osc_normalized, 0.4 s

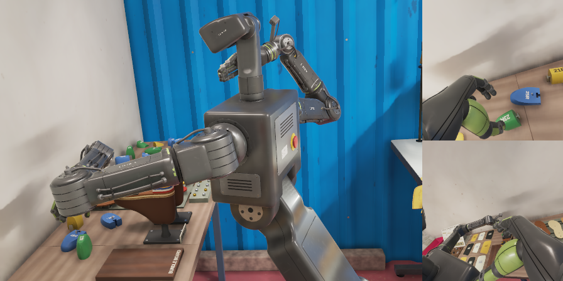R 131 -209 485, -11 91 -40, 98 15 8, 96, tips 15 -12 123, 21 106 124, 4 106 125, -13 107 122, -28 104 102. L 556 144 124, 9 -11 -99, -83 -56 -1, 53, tips 15 -13 124, 24 -81 125, 6 -81 125, -10 -40 66, -21 -39 60. Base. Camera -384 1101 694, 42 -86 -29, -91 -41 -9

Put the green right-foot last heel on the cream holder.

[0.000, 0.000, 0.000, 0.000, 0.000, 0.000, -1.00, 0.000, 0.000, 0.000, 0.000, 0.000, 0.000, 0.000, 0.000, 0.000, 0.000, 0.000, 0.000, 0.000, 0.000, 0.000, -0.018, -0.008, -0.093, 0.000, 0.001, -0.007, -0.12, 0.000, 0.000, 0.000, 0.000, 0.000, 0.000, 0.000, 0.000, 0.000, 0.000, 0.000, 0.000, 0.000, 0.000, 0.000, 0.000, 0.000, 0.000]
